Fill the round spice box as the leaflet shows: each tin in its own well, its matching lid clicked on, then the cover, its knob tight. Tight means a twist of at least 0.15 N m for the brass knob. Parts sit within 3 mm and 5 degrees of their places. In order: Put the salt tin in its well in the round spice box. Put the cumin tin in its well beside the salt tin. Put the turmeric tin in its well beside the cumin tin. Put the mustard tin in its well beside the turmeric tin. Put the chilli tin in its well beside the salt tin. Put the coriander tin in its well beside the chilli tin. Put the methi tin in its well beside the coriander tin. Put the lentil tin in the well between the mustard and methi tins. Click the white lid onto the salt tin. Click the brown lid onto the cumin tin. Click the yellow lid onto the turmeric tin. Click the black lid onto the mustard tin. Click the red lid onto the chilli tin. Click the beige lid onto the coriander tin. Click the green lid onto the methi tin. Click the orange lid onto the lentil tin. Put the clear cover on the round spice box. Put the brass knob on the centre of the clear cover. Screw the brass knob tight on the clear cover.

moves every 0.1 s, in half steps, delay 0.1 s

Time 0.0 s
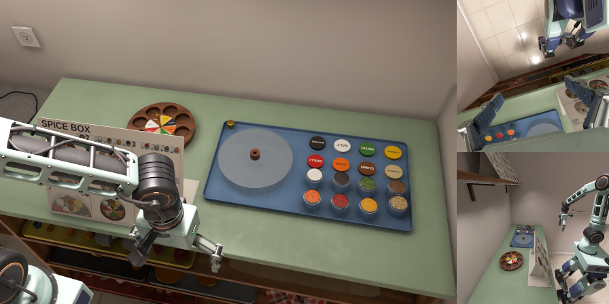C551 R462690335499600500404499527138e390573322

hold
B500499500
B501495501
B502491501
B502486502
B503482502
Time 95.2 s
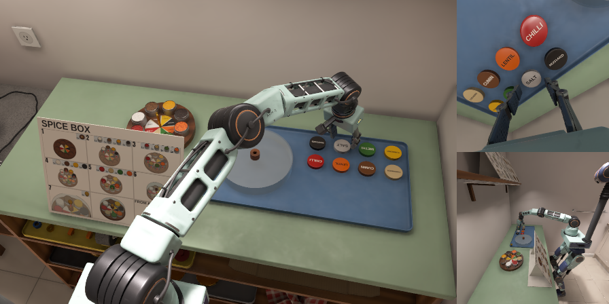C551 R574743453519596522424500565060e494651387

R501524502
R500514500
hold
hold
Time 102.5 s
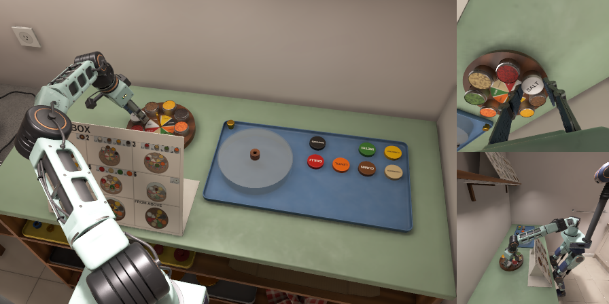C551 R407739484519596522425500566058e395646384

R502496499
R505478503
R505462506
R504470505
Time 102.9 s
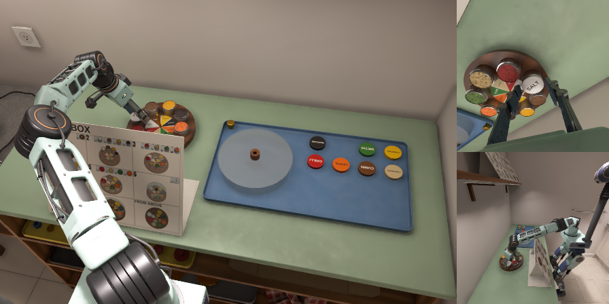C551 R407738484519596522424500566060e395645384

hold
hold
R500500500500500500472
hold
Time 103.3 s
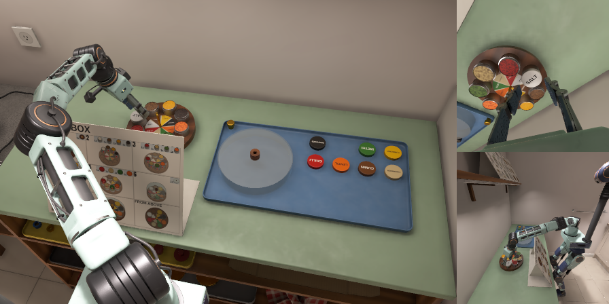C551 R408733484519596522424500565060e396643384

hold
hold
hold
hold
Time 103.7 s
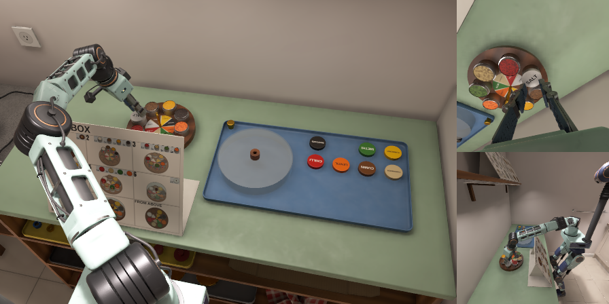C551 R408733484519596522424500565032e396643384

R500502500
R500506500
R500510500
R501510502
R501510502e498510501
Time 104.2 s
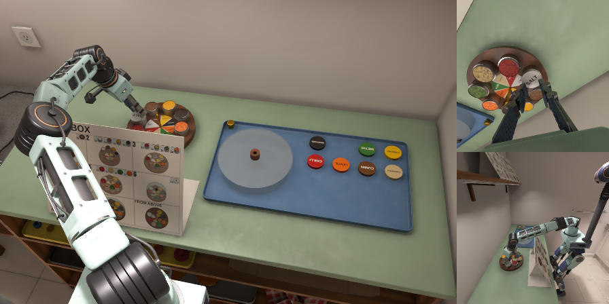C551 R408734484519596522424500565032e396644384

R500510500e496512501
R500512500
R501518502
R501524502
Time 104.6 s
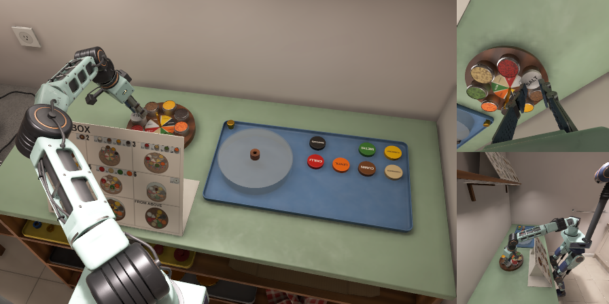C551 R408735485519595523424500566032e396646384

hold
R501524502
hold
hold
R500512500
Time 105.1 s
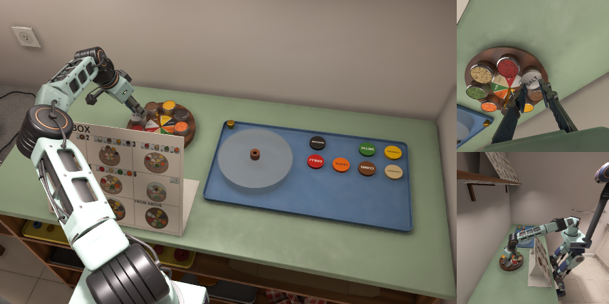C551 R408735485519595523424500565032e396646384

R502500499498500501528
R502482499
R504458499
R515430496502500499500
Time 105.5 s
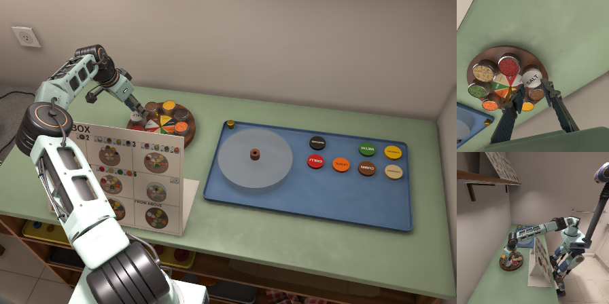C551 R409733485519596522424500565048e396644384

R532416489
R560428482
R586450476499502498500e512446483
R600468470e514452486
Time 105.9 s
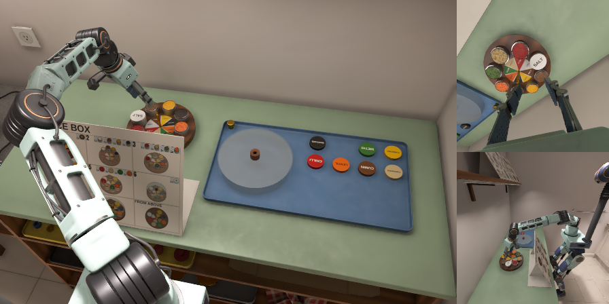C551 R418717482519595523424499565060e397632381

R601474469e521452488
R606480468502502499500e525456493
R607486470
R604490469499502498500
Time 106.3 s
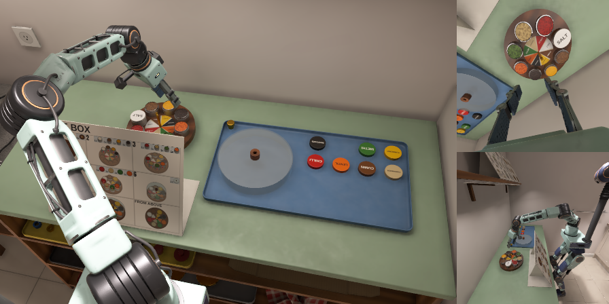C551 R438712476520595523425499566060e402621378

R606490468
R604494469499502498500
R603496468e538480505
R603498468502502499500
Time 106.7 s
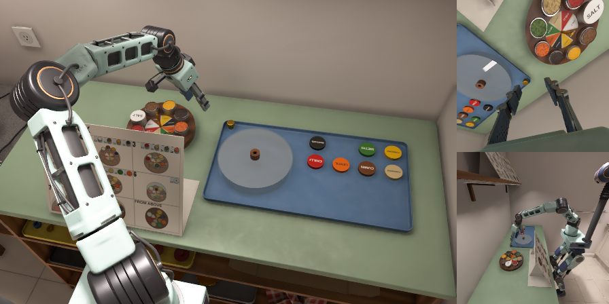C551 R464710468520595523426500567060e411614379

R606498468
R606500468499502498500
R606504468499502498500
R604504469502502499500e553494511
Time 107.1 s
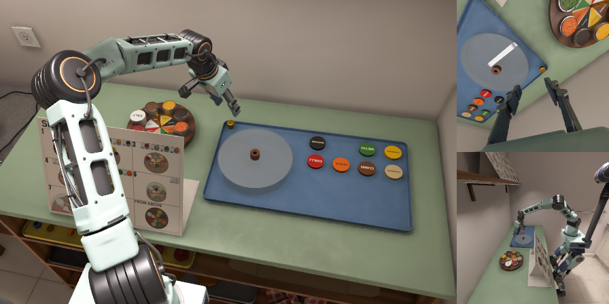C551 R487710461521595523426500568060e422609380

R606504468502502499500
R603508468
R604508469499502498500
R604510469
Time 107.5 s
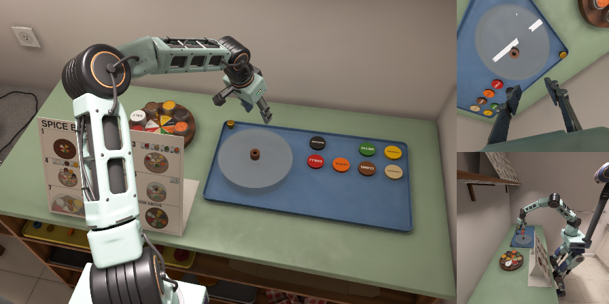C551 R510712454522595523427500568060e435608382

R604512467502502499500
R603512468e566512508
R606514468502502499500
R601518469
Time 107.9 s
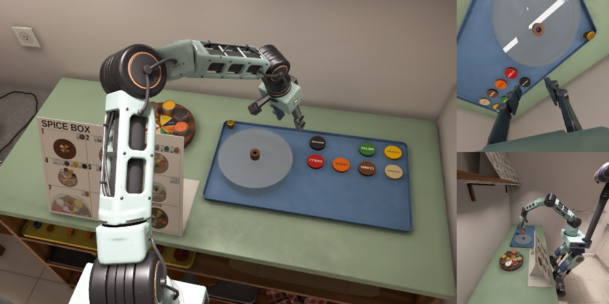C551 R532714447522595523428500569060e450610384

R604520469
R603520468502502499500
R601524469
R600528470e572540500
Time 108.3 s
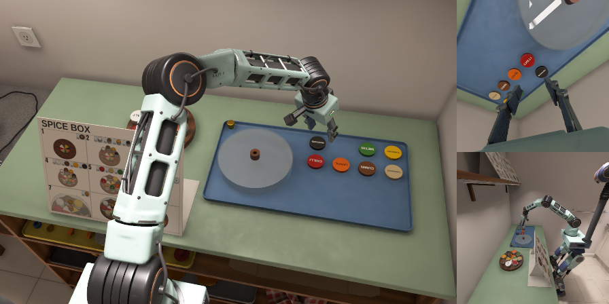C551 R552718441523595523429500570060e467615385

R598534469502502499500
R595540471
R594546473
R583558476500502497500
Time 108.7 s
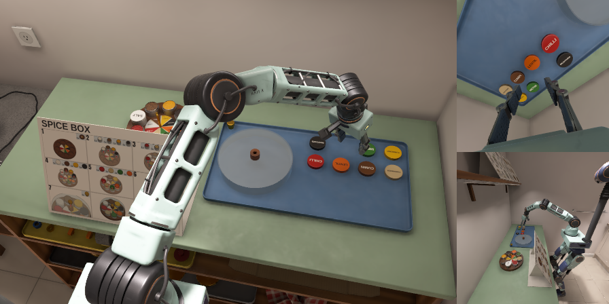C551 R577727434523594523430500571060e484626384

R569568480
R542562489
R519550495503500497500
R503524500
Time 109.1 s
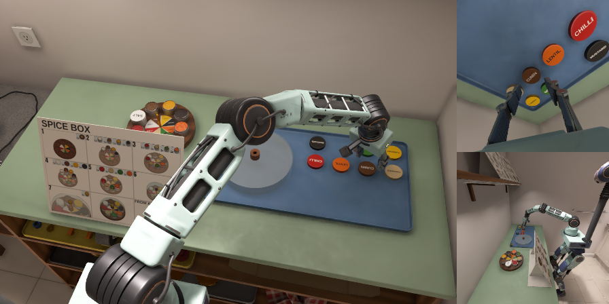C551 R590740430524594523430500571060e498639382

R500508500
hold
hold
R498512501
R497524500
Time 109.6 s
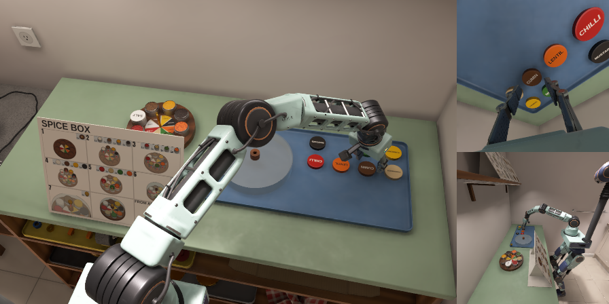C551 R590742430525594524430500572060e499641382

R499530498
R500526500e501520504
R500514500
hold
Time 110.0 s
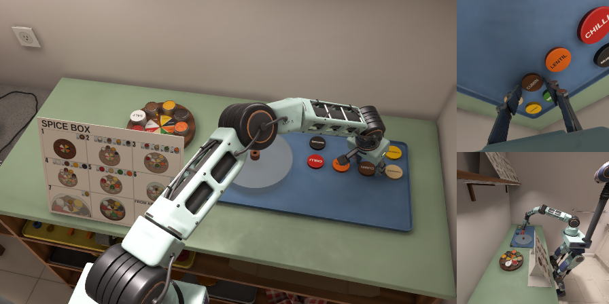C551 R590748430525594524430500572060e499644382

hold
R500500500500500500460
R500502500500500500460
R500500500500500500460
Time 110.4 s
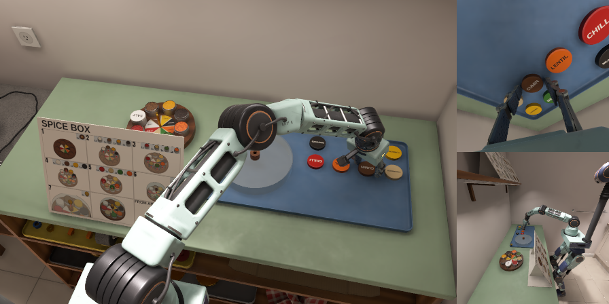C551 R590748430525594524430500572058e499645382

R500500500500500500460
R500500500500500500490
R500500500500500500490
R500500500500500500490
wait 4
R498480501
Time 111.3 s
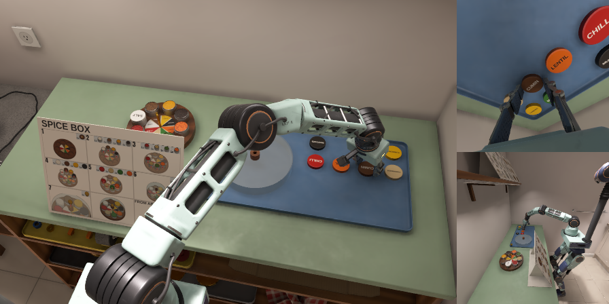C551 R590748430525594524430500571050e499645382

R494460502
R469444512
R439442524
R417448531
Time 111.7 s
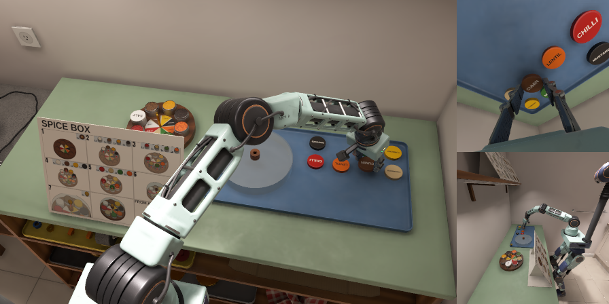C551 R588743431525594524430500572050e496638383

R408460533e424452524
R405472536
R404478537
R404480537
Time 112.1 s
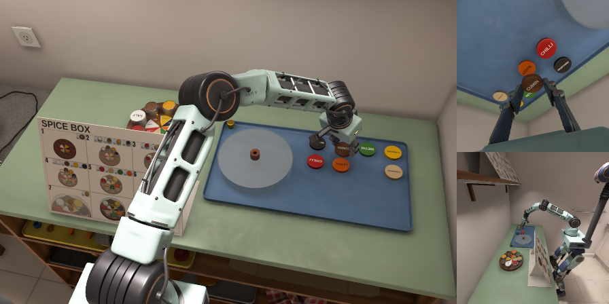C551 R568732439525594524430500571050e480626387

R401482537
R401486537e424480511
R401488537e422486509
R402490538e427490505
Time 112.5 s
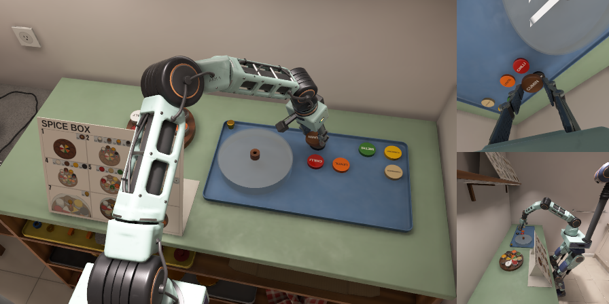C551 R546728446525594524430500571050e463620389

R402490538e430492503
R401492537e429494501
R401494537e429498498
R399496538501500502500e431502497
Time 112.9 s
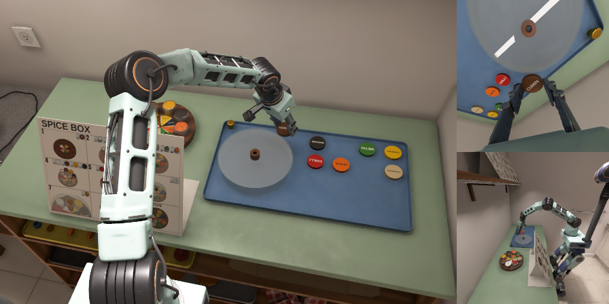C551 R525726455525594524430500571050e447618390

R402494538
R399496538
R399496538
R404498537
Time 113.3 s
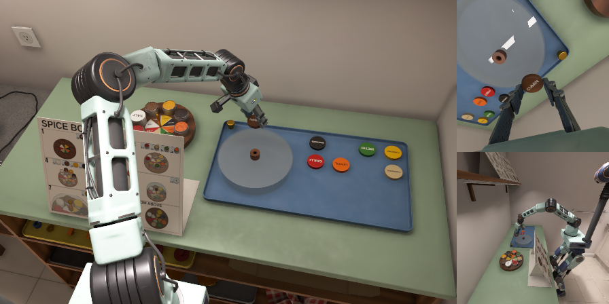C551 R502724463524594524430500572050e432618389

R401498537e438520494
R401498537e439526495
R399500538
R402502538
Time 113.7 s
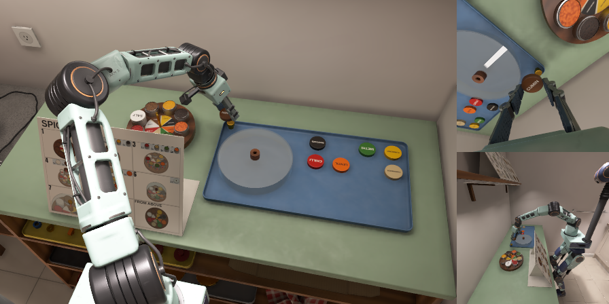C551 R481724471524594524430500572050e419623387

R399502538
R401502537
R401504537
R401506537e466542499
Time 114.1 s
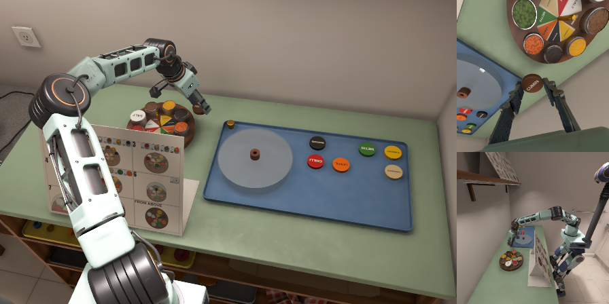C551 R459724479525594524430500572050e409629386

R399506538
R401508537
R401510537
R403514536
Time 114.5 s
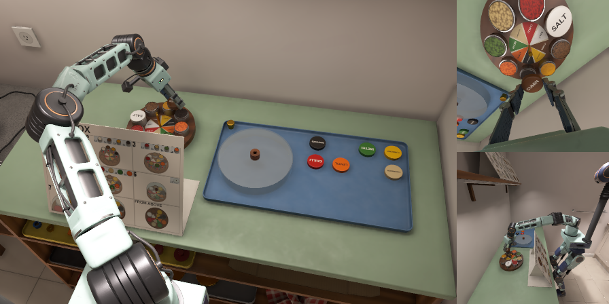C551 R438725487525594523430501572050e403638387

R408518533
R435524525
R461526516
R485516507
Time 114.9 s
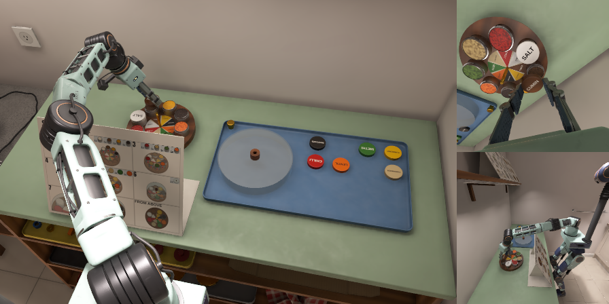C551 R419729494526594523431501572050e405650391

hold
hold
R500500500
hold
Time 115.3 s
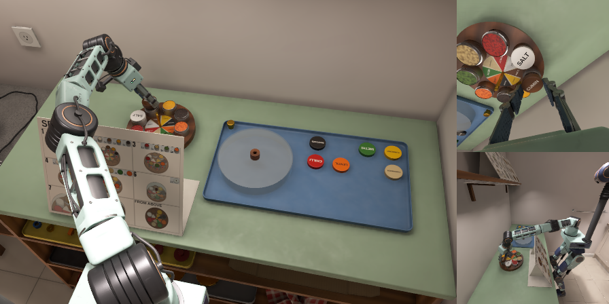C551 R417731495525594524430500572050e406652391

R501508502
R503520503
R501528504
R500528503
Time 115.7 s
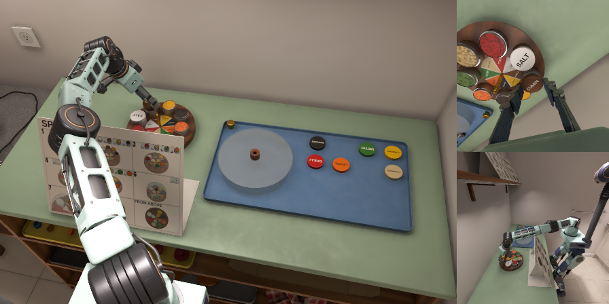C551 R417734495525594523430500572050e406654392

R501528502
R503526503
R503526503
R503526503
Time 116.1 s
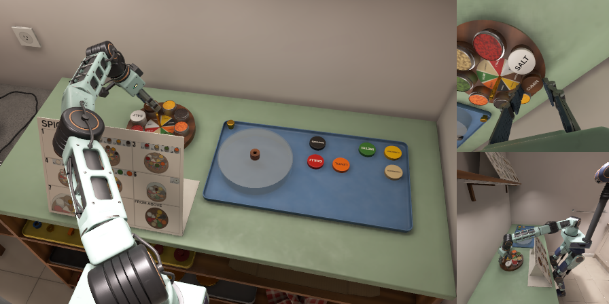C551 R417737495525594524430500572050e408657393

hold
hold
R501520502
R501514502
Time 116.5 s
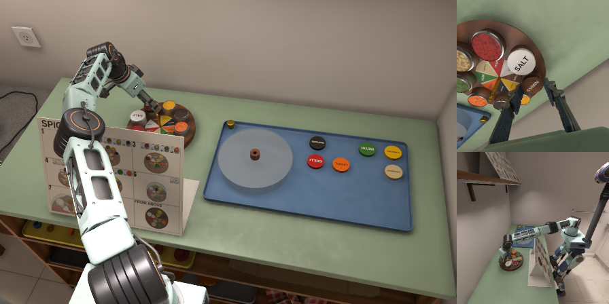C551 R417738495525594524430500572051e408658393

R500504500
R500500500
hold
R500500500500500500510
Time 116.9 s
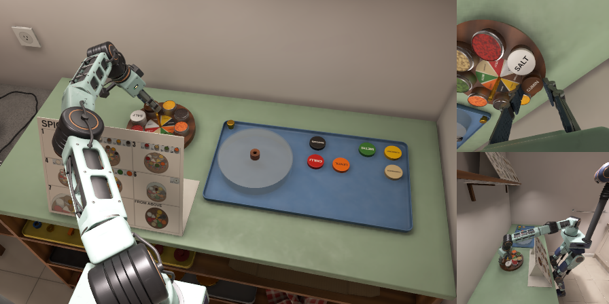C551 R417738495525594524430500572050e407657393

hold
hold
hold
R500488500
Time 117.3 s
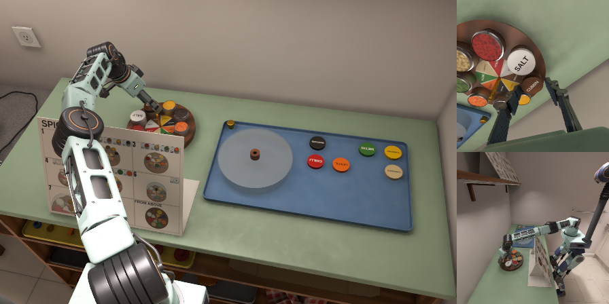C551 R417738495525594524430500572061e407657393

R500468500
R520452496
R558450486502502499500e482446484
R589458479503502497500e479442481
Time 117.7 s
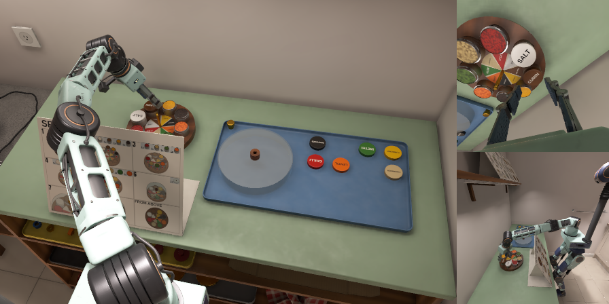C551 R420731495525594524430500572061e407652392

R601468475503504497500
R603480475502504496500
R609486473
R608488474500502497500
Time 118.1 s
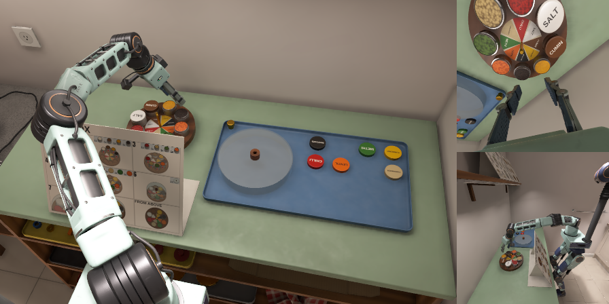C551 R442725489527593526432500573061e405640388

R608490474502504496500e523472502
R605492474502504496500e524478504
R607494472502504496500e532476505
R608494474e539478507
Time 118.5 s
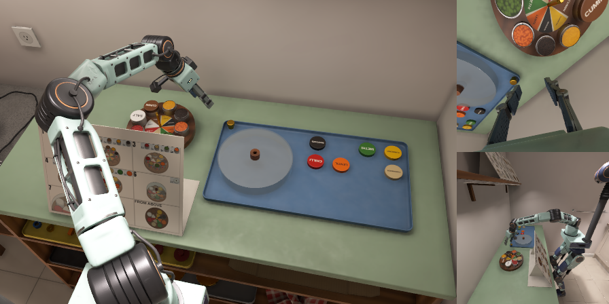C551 R466723484529592526433500575061e410633389

R609496473500504497500
R609498473502504496500
R607500472
R607498472503502497500
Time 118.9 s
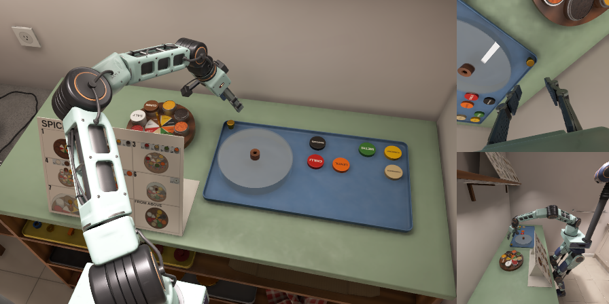C551 R490722478532591527435500576061e420628390

R608500471503504497500
R607500472502504496500e554498510
R605502474502504496500e557502510
R608504474e563502508
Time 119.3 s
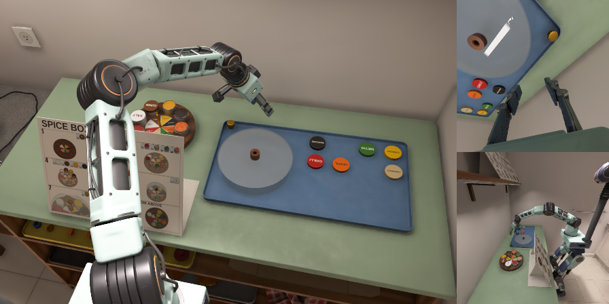C551 R510722472534590528437500577061e433625392

R608502474503502497500
R608504471502502496500
R605506474502504496500
R607508472
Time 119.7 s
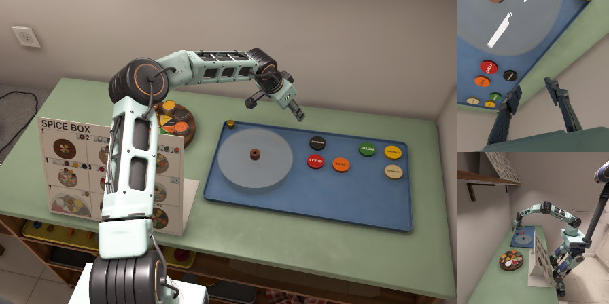C551 R537723466537589528438500579061e448626394

R607508472503502497500
R607508472503502497500e571522496
R605510474503504497500
R606514475502504496500
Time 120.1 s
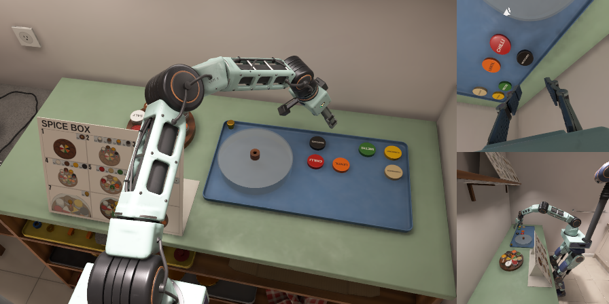C551 R557725461538588529440500580061e464630393

R607516472502502496500
R605518474505502496500
R605520474505502496500
R601528475503502497500
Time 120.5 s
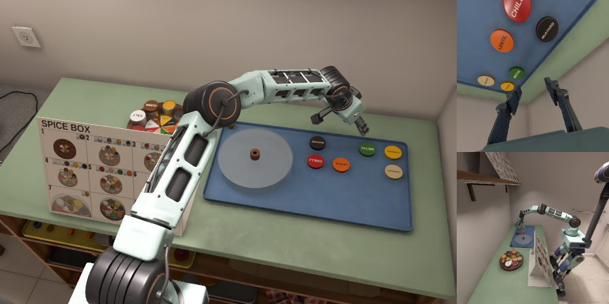C551 R583729454541586529442500582061e482638391

R598536477502502496500
R580542481502502496500
R545544489503502497500
R519532498
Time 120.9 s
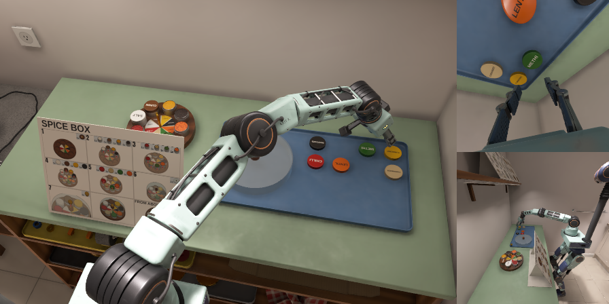C551 R602737449543586529443500583061e500653384

R504514502
hold
hold
hold
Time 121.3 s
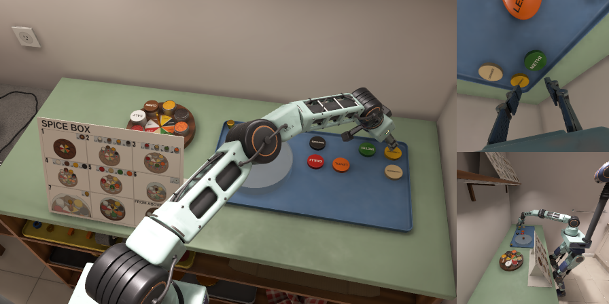C551 R604740449544585530444500583061e502657382

R501500502
B499497500
B497491500
B495483500
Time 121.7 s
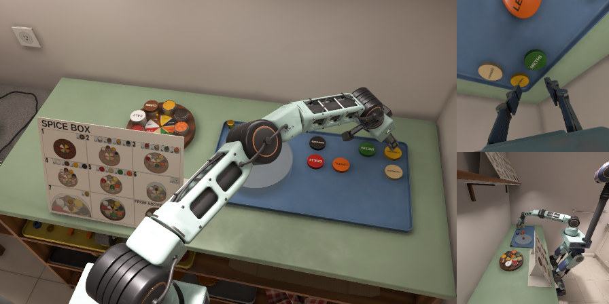C551 R604740449544585530444500583061e502657382

B494479500
B494481500
B496489500
hold
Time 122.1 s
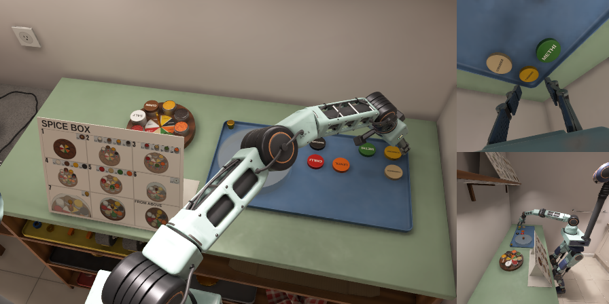C551 R612740445544585530444500583061e510657378

hold
hold
hold
hold
R502510499
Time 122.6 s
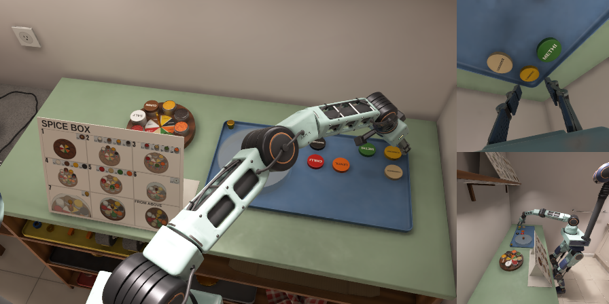C551 R612740445544585530444500583061e510657378

R505518496
R503514495
hold
R500500500
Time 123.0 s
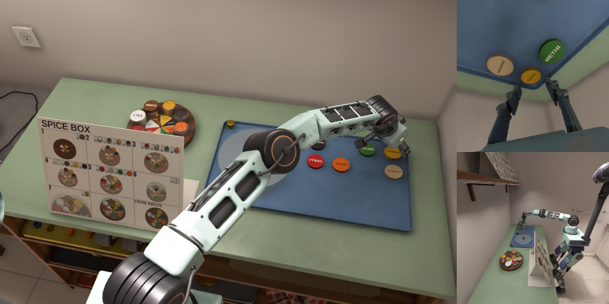C551 R612742444544585530444500583061e511659377

hold
hold
hold
hold
hold
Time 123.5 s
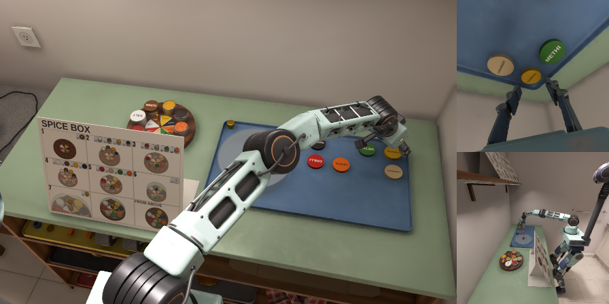C551 R612742444544585530444500583061e511659377

R500498500
hold
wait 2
R498512501500500500496
R498524501
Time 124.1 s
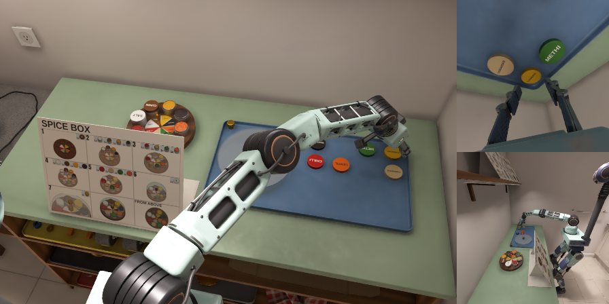C551 R612742444544585530444500583061e511659377

R500528500
R500522500
R500514500
R500506500
